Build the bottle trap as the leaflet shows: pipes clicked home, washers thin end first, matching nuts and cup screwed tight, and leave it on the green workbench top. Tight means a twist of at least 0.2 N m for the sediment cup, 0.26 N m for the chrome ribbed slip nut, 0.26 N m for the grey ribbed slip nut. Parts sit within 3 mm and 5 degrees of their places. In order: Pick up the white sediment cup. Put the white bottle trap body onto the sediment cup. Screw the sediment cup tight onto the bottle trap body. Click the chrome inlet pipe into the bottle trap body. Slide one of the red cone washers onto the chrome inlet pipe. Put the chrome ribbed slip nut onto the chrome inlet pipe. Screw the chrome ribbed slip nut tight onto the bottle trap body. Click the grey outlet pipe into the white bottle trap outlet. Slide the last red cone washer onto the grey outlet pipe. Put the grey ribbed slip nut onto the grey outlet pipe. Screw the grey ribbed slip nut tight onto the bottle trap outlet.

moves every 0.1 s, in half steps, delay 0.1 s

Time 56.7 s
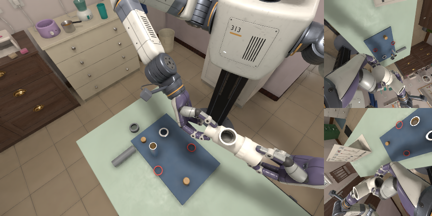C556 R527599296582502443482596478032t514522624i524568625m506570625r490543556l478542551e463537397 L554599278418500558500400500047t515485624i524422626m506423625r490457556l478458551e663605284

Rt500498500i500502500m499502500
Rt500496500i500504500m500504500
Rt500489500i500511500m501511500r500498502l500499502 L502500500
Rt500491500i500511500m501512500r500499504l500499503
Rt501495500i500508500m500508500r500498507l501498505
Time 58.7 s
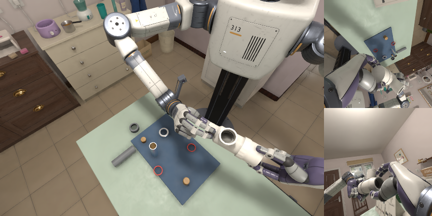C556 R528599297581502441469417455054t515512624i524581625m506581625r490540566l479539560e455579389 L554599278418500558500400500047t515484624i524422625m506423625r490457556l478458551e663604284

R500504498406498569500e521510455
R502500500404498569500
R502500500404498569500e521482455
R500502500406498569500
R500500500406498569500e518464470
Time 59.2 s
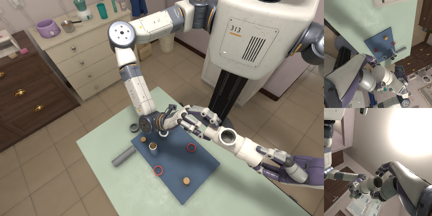C556 R528599297581501441526410534054t515512624i524581625m506581625r490540566l479539560e460578378 L554600278418500558500400500047t515484624i524422625m506423625r490457556l478458551e663605284

R500500500408498568500
R502498500407498571500e513442485
R500500498407498571500
R500500498407498571500e504434509
R500500500405498571500
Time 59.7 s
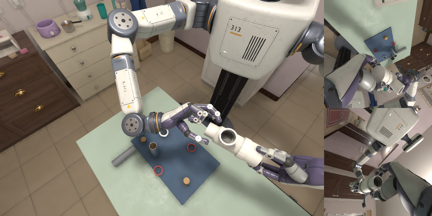C556 R528599296581501441559490580054t515512624i524581625m506581625r490540566l479539560e462565376 L554600278418500558500400500047t515484624i524422625m506423625r490457556l478458551e663604284

R500500502407498571500e497430533
R498500502406498569500e497428544
R498500500415498563500
R500498500431500551500
R500498500456500534500t500512500i500488500m500488500
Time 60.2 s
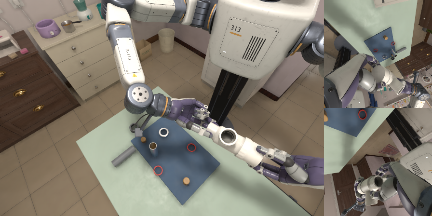C556 R528599297581500441542570558054t515512624i524581625m506581625r490540566l479539560e461552384 L554599278418500558500400500047t515484624i524422625m506423625r490457556l478458551e663604284

R500498500479500517500
Rt500511500i500488500m500488500
Rt500507500i500497500m500489500
R500500500t501513497i498493498m500495498r500500499l500500499
Rt503528491i498487496m499489495r500500497l501500497
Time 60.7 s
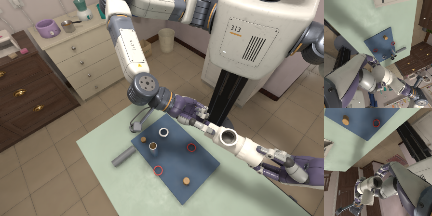C556 R528599297581501441533582547034t515520625i524571626m506569627r490540566l479539559e461549388 L554599278418500558500400500047t515485624i524422625m506423625r490457556l478458551e663604284

Rt503531490i498486496m499488494
Rt502526492m500488495r500500497l501501497
Rt502527492i498483496m500485495r500500497l501500497 Lt504460487i497522495
Rt503528491
Rr500500497l500500498
hold
Rt503530490i497483495m500485494r500501497l500501498
R500500500504500497500t503531489i497482495m500484494l500501498
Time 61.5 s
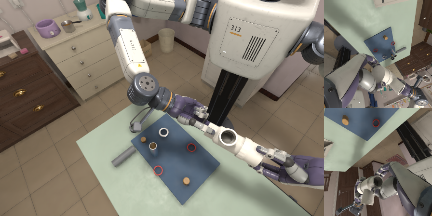C556 R528599297581501441533582547032t515523624i525570626m506570625r490540560l479539554e461549388 L554599278418500558500400500047t515485624i523422625m506423625r490457556l478458551e663605284

R500500500519500486500t503532489
R500500500541500471500i497481495r499501499l500501499e506518472
R500500500567502451500r499501499l500501499
R502500500585502437500
R500500498593502429500t505536486i497480493m499481492r500501499l500501499e507566454
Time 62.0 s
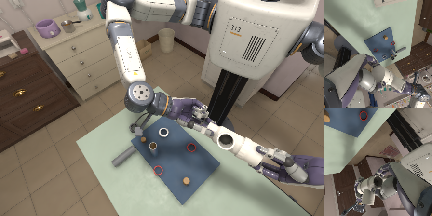C556 R528599297580502441550551570032t514523624i525570626m507570625r490541557l478541551e462556381 L554599278418500558500400500047t516485624i523422625m506423625r490457556l478458551e663605284

R500500498593500429500t505539485i496479493m499480492
R500500500593502429500r500502499e502566473
R502498502593502429500
R502498502595502429500t505539484m499481492e494558499
R500500500595502429500
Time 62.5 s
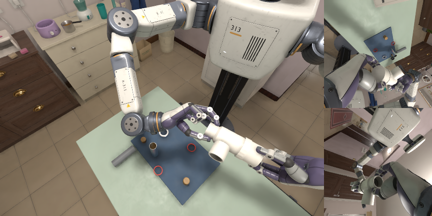C556 R529599296581502441553453571032t514522625i524570625m506569625r490543556l478542551e462571375 L554599278418500558500400500047t516485624i523422625m506423625r490457556l478458551e663605284

R500500498593502429500e486546519 Lt502460487
R500500500593504429500
R500500500592504432500e481526535
R500500500594502431500
R500500500593502429500e478506543
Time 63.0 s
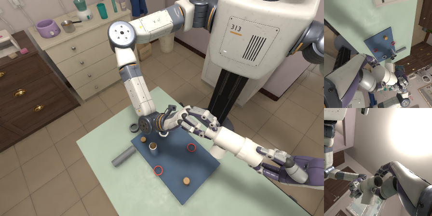C556 R529599296581502441510401511032t514522624i523570625m505569625r490543556l478542551e459579381 L554599278418500558500400500047t516485624i523422625m506423625r490457556l478458551e663604285

R500500500595504429500
R500500500594504431500e479488547
R500498500594502431500e482476543 Lt501460487
R500500500592502434500e487460537 Le500500500
R500500500596502431500
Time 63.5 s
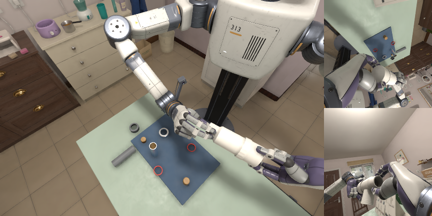C556 R528599296581501441452444433032t514523624i523570625m505569625r490543556l478542551e453576393 L554599278418500558500400500047t515485624i523422625m506423625r490457556l478458551e663604285

R500500500596502431500e496428528
R500500500592502434500
R500502500584502442500e516396507
R502500500573500448500e532376495
R502500500571500448500
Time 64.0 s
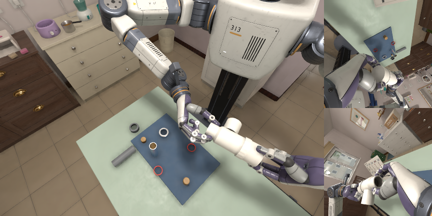C556 R529599296581501442445536424032t514523624i523570625m505569625r490543556l478542551e455555397 L554599278418500558500400500047t514485624i523422625m506423625r490457556l478458551e663605285

R500500498580502444500
R500500498586502441500
R500498498577502447500
R498500500559500459500
R498500500532500477500
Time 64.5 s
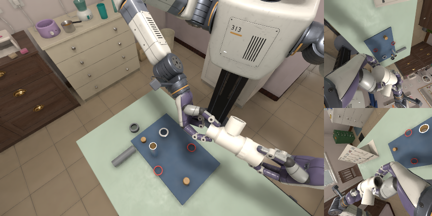C556 R529599296581501441473590465032t514523624i523570625m505569625r490543556l478542551e464536396 L554599278418500558500400500047t514485624i523422625m506423625r490457556l478458551e663605285

R498500500512500491500
hold
hold
Rt506537486i498480494m500482492
Rt503519496i499490498m500491497
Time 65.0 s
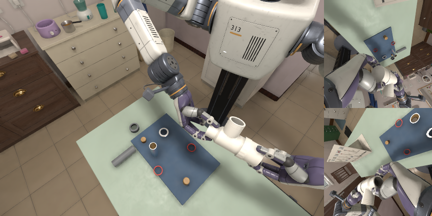C556 R529599296581501441483596478032t514523624i523570625m505569625r490543556l478542551e464536396 L554599278418500558500400500047t514485624i523422625m506423625r490457556l478458551e663605284

Rt500499500i500501500m500500501
Rt500498500i499502500m500502500
Rt500496500i499504500m500504500
Rt501489500i500511500m500511499r500498502l500499502
Ri500513499m501513499r500499504l500499503
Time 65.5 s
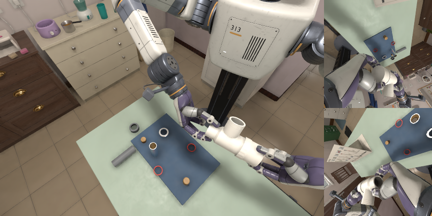C556 R529599296581501441483596478038t514520624i523573626m505572626r490543556l478542551e464536396 L554599278418500558500400500047t514484624i523422625m506422625r490457556l478458551e663605284

Rt501494500i500506500m501508500r500498507l501498506
Rt501500500m501501500l500499504
R500500500488500509500r500500504e496506503
R500502500468498523500r500500502l500500502
R500502500443498541500r500500502e518476490
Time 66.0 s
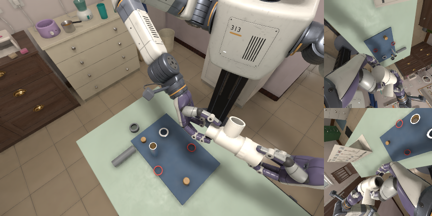C556 R529599296581501441479594473055t515512625i523582626m506582625r490541563l478540556e463537396 L554600278418500558500400500047t514484624i523422625m506422625r490457556l478458551e663605284

R500500498422498557500e536460468
R504496499407496564500r500500502l501500501e531480453
R502498500404498569500r500499501e495540456
R500500502404498569500r500499501l500500501e454606475
R496502501404500567500l500499501e433650494
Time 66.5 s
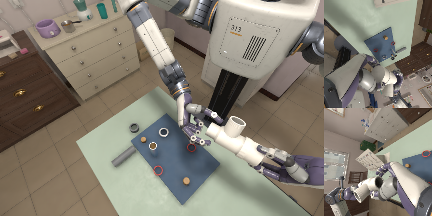C556 R530599296582501443446533423054t515512625i523582626m506581625r490540566l479540558e464541388 L555600278418500558500400500047t514484624i523422625m506422625r490457556l478458551e663605284

R494502501404500567500i501500500e438672507
R496500501402500568500e451674519
R498500500402500568500e471658518
R496502501402502568500 Lt504460487
R496504499404500567500
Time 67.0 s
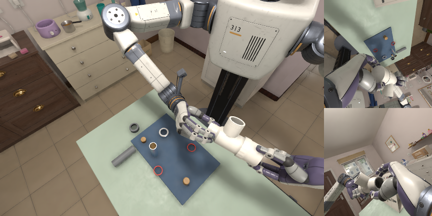C556 R529598296582502443453445431054t515512625i524581626m506581625r490540566l478539559e454573390 L554599278418500558500400500047t514484624i523422625m506422625r490457556l478458551e663604284

R498502498404498567500e518524457 Le498500500
R502504500406498567500
R502502502406498567500e523496452 Le500498500
R502502500404498569500
R500500500406498569500e520474461
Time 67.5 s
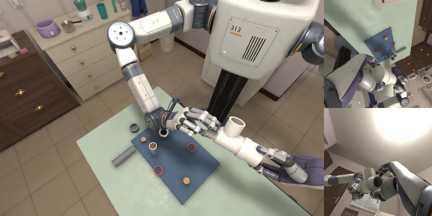C556 R529599296581501442509401511054t515512625i524581626m506581625r490540566l478539559e459579380 L554600278418500558500400500047t514484624i523422625m506422625r490457556l478458551e663605284

R500500500406498569500
R500500500406498567500e517456474
R502500500406498569500
R502500500404498569500e509436496
R500498500404498569500
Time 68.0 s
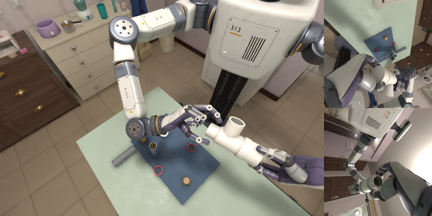C556 R529599296581501442551452571054t515512625i524581626m506581625r490540566l478539559e462572375 L554600278418500558500400500047t514484624i523422625m506422625r490457556l478458551e663605284

R498500500404498569500 Lt505460487
R498500500408498568500e497430533
R500500500406498569500
R500498500415498563500
R500498500431500551500t500501500i500499500m500499500e494456540
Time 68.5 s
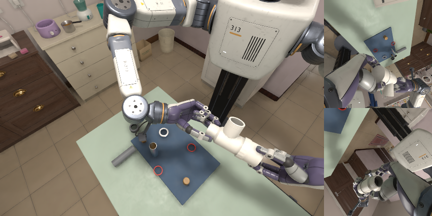C556 R529599296581501442550550571054t515512625i524581626m506581625r490540566l478539559e462555381 L554600278418500558500400500047t515485624i523422625m506423625r490457556l478458551e663605284

R500498500458500531500t500512500i500488500m500488500
R500500500481500514500
Rt500511500i500487500m500488500
Rt500507500i499498500m500491500
Rt501515496i498491497m500493497r500500499l501500499
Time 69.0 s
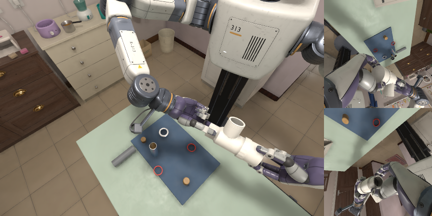C556 R529599296582501442533581548036t515521625i524572626m506571626r490540566l478539559e461549387 L554599278418500558500400500047t515485624i523422625m506423625r490457556l478458551e663605284

Rt503530490i498485495m500488494r500500497l501500497
Rt504539484i498479493m499482491
Rr500500497l501500497
Rt504538485i497477493m499480492r500500497l501501497
hold
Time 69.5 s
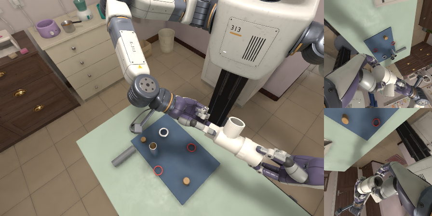C556 R529599296581501442533581548032t515523624i525571625m506570625r490540563l479539556e461549387 L554599278418500558500400500047t516485624i523422625m506423625r490457556l478458551e663605284

Rr500500497l500500498
Rr500500497l500500498 Lt502460487i499522495
hold
R498500500505500497500
R498500500523500485500r500501498l500501499
R500500500544500468500e506520472
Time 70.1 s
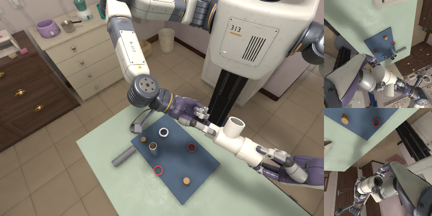C556 R529599296581501442535579550032t514523624i526570625m506570625r490540559l479540552e461550386 L554599278418500558500400500047t515485624i524422625m506423625r490457556l478458551e663605284

R500500500569502451500
R500500500585502439500t506538484i495478493r499501499l500501499
R500500500594502431500e507566456
R500500500593502429500
R500500500595502429500r500502499e503568475
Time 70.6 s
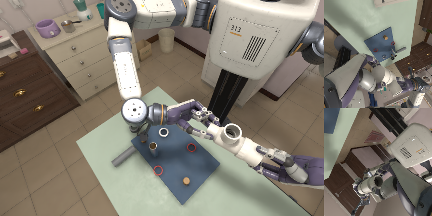C556 R529599296581502442558510581032t514523624i524570625m506570625r490541557l478541551e463563376 L554600278418500558500400500047t515485624i524422625m506423625r490457556l478458551e663605284

R500500500595502429500
R500500500595502429500e494562499
R500500500596502431500
R498500500596502431500e484542522
R498500500594502431500
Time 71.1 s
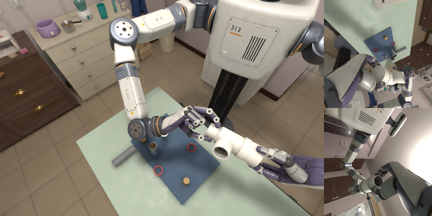C556 R529599296582502442536420547032t514523624i524570625m506570625r490543556l478541551e461577377 L554599278418500558500400500047t515485624i524422625m506423625r490457556l478458551e663605284

R500500500596504431500e479524537
R500498502596504431500
R500500502594502431500e477500546
R500500502594502431500
R500500500594502433500e479484547 Le500500500
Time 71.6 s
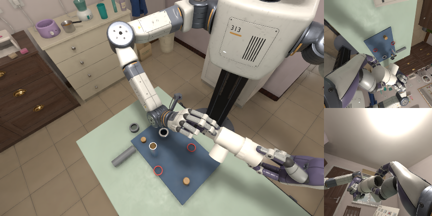C556 R529599296582501442484404476032t514523624i524570625m506570625r490543556l478541551e457581385 L554599278418500558500400500047t515485624i524422625m506423625r490457556l478458551e663605284

R500498500596502433500
R500498502596502433500t507539484e486458540 Le500500500
R500498502598502432500
R500500502596502433500e499418523
R502500502595500435500
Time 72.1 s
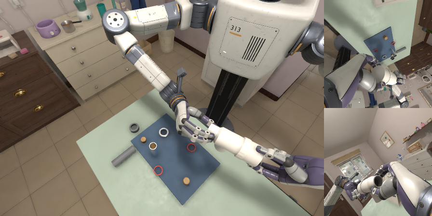C556 R529599295581501442444475421032t515523624i524570625m506569625r490543556l478541551e453574395 L554599278418500558500400500047t515485624i524422625m506423625r490457556l478458551e663605284

R500500502586500441500e515392511
R502498502575500447500e536370495
R502498500575502447500
R500498498584502443500t504539485m500482493
R500498498586502441500
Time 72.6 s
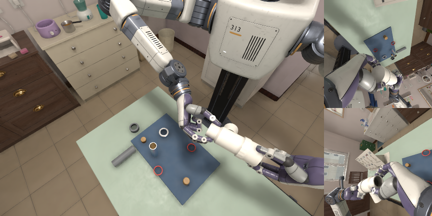C556 R530600296582500442457566439032t517523624i524570625m505569625r490543556l478541551e462540395 L554599278418500558500400500047t514485624i524422625m506423625r490457556l478458551e663605285

R498498500573500450500
R496500501553500462500e496506501
R496500501528500480500 Lt504460487
hold
Rt503539485
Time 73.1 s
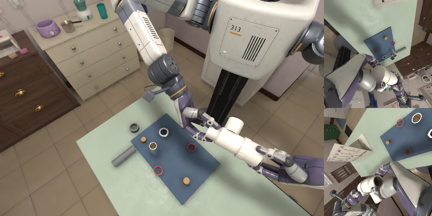C556 R529599295581501442484596479032t516523624i524570625m506569625r490543556l478541551e463537395 L554599278418500558500400500047t515485624i524422625m506423625r490457556l478458551e663605285

hold
Rt502534488i497481495m500484494
Rt501515497i499492498m500493498
Rt500499500i500501500m500501500
Rt500497500i500503500m500503500
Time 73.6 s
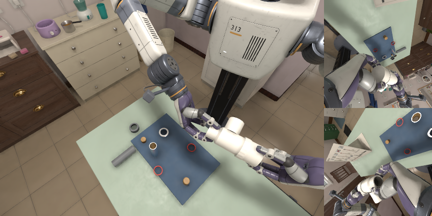C556 R529599295582501442484596479033t516522624i524571626m506570625r490543556l478541551e463537395 L554599278418500558500400500047t515485624i525422625m506423625r490457556l478458551e663605285

Rt500496500i500504500m500505500
Rt500488500i500511500m500512500r500500503l500500502
Rt500491500m501512500r500499504l500499503
Rt499495500i500505500m501506500r500498507l501498506
Rm501500500
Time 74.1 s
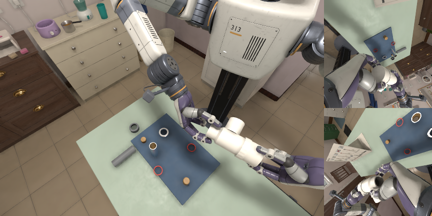C556 R529599296582501442484596479056t516511624i524583626m506583626r490542559l478541553e463537395 L554600278418500558500400500047t515485624i525422625m506423625r490457556l478458551e663605285

R500502500484500512500t499501500r500501503l500500503
R500502498463498526500r500500502l500500502
R500502498438498546500r500500502l500500502e516478490
R500500498418498558500i500499500r500499503
R502496500407498564500r500499501
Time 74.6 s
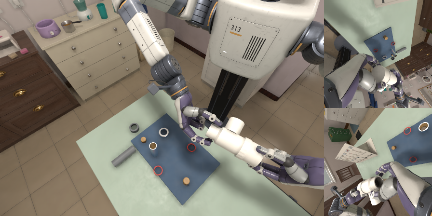C556 R529600295582502443468585457055t515512624i524582626m507582626r490541564l478540558e464536395 L554600278418500558500400500047t515485624i525422625m506423625r490457556l478458551e663605285

R502496500403498565500r500499501e499536455
R500500500404498567500e456604475
R496502501403500565500l500499501e432656496 Lt505460487i497522495
R492500500403500565500e435672514
R496500501401500566500e453674520
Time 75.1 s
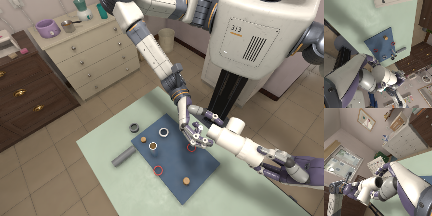C556 R530599295583501444444491417054t515512624i524581626m507582626r490540566l478539559e458558388 L554599278418500558500400500047t515485624i524422625m506423625r490457556l478458551e663605284

R496502501400500568500e477642509
R498504500402500568500
R498502498404500567500e515544464 Le500496500
R500502498403498565500
R502502500403498565500
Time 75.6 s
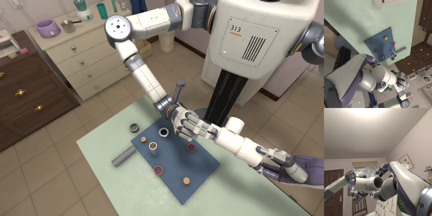C556 R529599295582502443472415456054t515512624i524581626m507582626r490540566l478539560e456578386 L554599278418500558500400500047t516485624i524422625m506423625r490457556l478458551e663605284

R502502500404498567500
R500502500406498567500
R500500500404498567500
R500500500406498567500e517470472
R500500500404498567500
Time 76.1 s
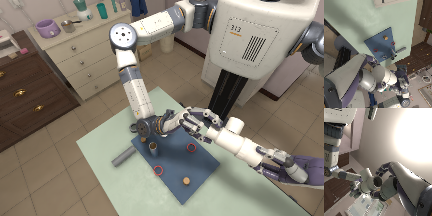C556 R529599295582501443527411537054t515512624i524581626m507582626r490540566l478539560e461579377 L554600278418500558500400500047t516485624i524422625m506423625r490457556l478458551e663604284

R500500500404498567500e513446483 Lt503460487
R502500500406498567500
R500498500406498569500
R498500500404498569500e497432523
R498500500404498567500
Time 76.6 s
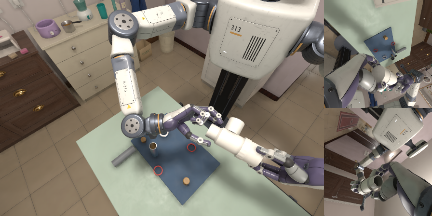C556 R529599295582501443557503582054t515512624i524581626m507582626r490540566l478539560e463563376 L554600278418500558500400500047t516485624i524422625m506423625r490457556l478458551e663604284

R500500500406498567500e494432540
R500498500418498558500
R500498500436498546500t500503500i500496500m500496500
R500500500461500529500t500512500i500488500m500488500
Ri500487500m500487500 Lt502460487
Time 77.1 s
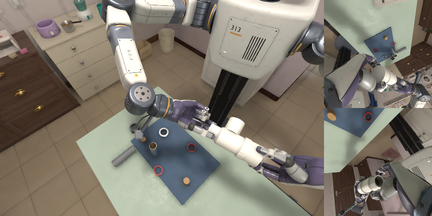C556 R529599295582501443538574555053t515512624i524580626m507581626r490540566l478539560e461553384 L554599278418500558500400500047t516485624i524422625m506423625r490457556l478458551e663605284

R500500500t500511500i500486500m500487500
Rt500503499i499496499m500496499
Rt502518495i498491497m499492496r500501498l501501498
Rt503533489i497485495m499487494r500500497
Rt505540485i497481493m499482492l501501497
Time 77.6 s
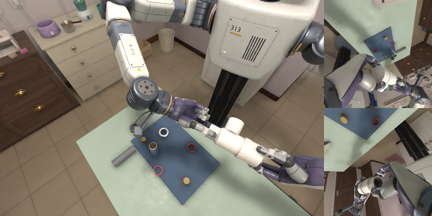C556 R529599295582501443534580550035t515520624i524570626m507570626r490540566l478539559e461552386 L554599278418500558500400500047t515485624i524422625m506423625r490457556l478458551e663605284

Rt504537486i498480494r500500497l501500497
Rt503533489i498481495m499483494r500500497
Rt503527492i498484496m499485495r500500497l500500498
Rr500500497l500500498
Rl500500498
Rt503529490i497484495r500501497l500501498
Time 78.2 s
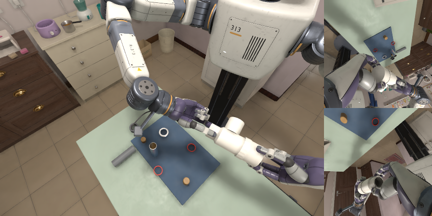C556 R529599295582501443534580550033t515522624i524570626m505571625r490540559l479540554e461552386 L554599278418500558500400500047t515485624i524422625m506423625r490457556l478458551e663605284

R500500500507500494500t504535487i497481494m500482493l500501498
R500500500525500482500t504538485i497479493m500480492l500501498
R500500500546500468500r499501499e508520472
R500500500570502453500t504532489i498481494m500482493r499501499l500501499
R500500500584502442500t503527492i498484496m500485495l500501499
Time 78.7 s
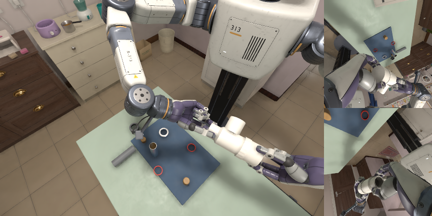C556 R529599295582502443544561566033t514523624i524569626m506571625r490541557l478541552e461554383 L554599278418500558500400500047t515485624i524422625m506423625r490457556l478458551e663605284

R500498500587502437500t504529491i497484495m500484494r500501499e507564458
R500498500587502437500t504533489i497482495m499482494
R500500500589502436500t504528492i497485496m499485495r500501499e505558476
R500500500589502436500r500501499
R500500500587502437500
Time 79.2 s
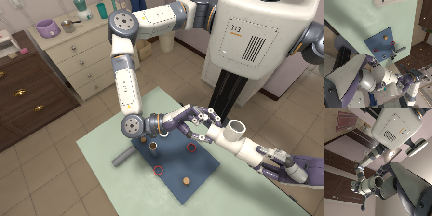C556 R529599295582502443553462575033t515521624i524569626m506570625r490543556l478542551e463571374 L554599278418500558500400500047t515485624i524422625m506423625r490457556l478458551e663605284

R500498500587502437500m500486495e488552511
R498500500589502436500
R500500500589502436500e483532528
R500500500589502436500t503531490i498484495
R500500500589502436500e478514541
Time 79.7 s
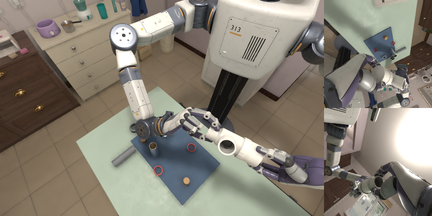C556 R529599295582501443513402517033t515521624i524569626m506570625r490543556l478542551e460581379 L554600278418500558500400500047t515485624i524422625m506423625r490457556l478458551e663605284

R500498500587502439500t504534488i498482495m500484494
R500500500589502438500t505538486i497481494m499482493e478496543
R500500500591502438500t505540484i497480493m499481492
R500500500591502438500t505539485e478484550
R500498500589502438500e482476543
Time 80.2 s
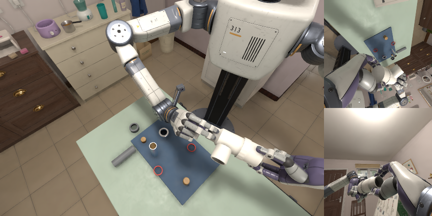C556 R529599295582501443463426444032t514522624i524568625m505570625r490543556l478542551e455581390 L554599278418500558500400500047t515485624i524422625m506423625r490457556l478458551e663605284

R500500500589502438500e487462535 Le498500500
R500500500589502438500
R500500500591502438500e495426524
R500502500591502438500
R500500500582502444500e513396505
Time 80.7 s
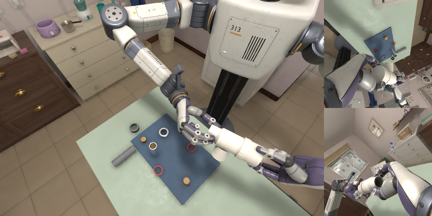C556 R529599295582501443444512418032t514522624i524568625m506570625r490543556l478542551e453567396 L554599278418500558500400500047t515485624i524422625m506423625r490457556l478458551e663605285

R500500500563502458500t506538486i497481494e518406500
R500500500545502472500t505530491i498485496m500485495e523414495
R500502500536500478500t506530490
R498500498534500477500t507534488i497483495m500483493
R498500498532500477500t508538486i496481494m500481492
